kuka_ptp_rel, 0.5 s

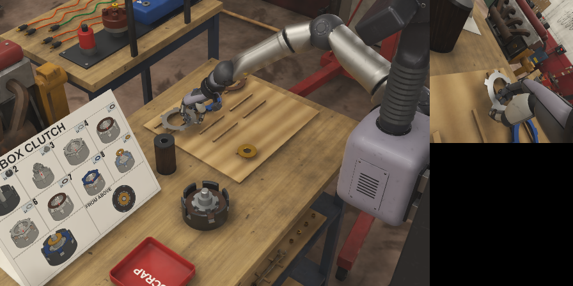R joints 109 20 37 73 106 21 -150, 638 -78 879, -2 -1 -100, 94 35 -2, 18, tips 13 24 104, 20 55 105, 5 55 105, -8 34 49. Torso joints 773. Base. Camera -187 890 1938, 45 -59 -67, -79 -61 0

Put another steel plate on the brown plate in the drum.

PTP_REL {A1 7.02, A2 -0.91, A3 -6.28, A4 9.43, A5 -5.39, A6 -3.89, A7 11.15}
GRIP(3.8)
SET_ring({ring_x 0.0, ring_y 0.9, ring_z -0.8})
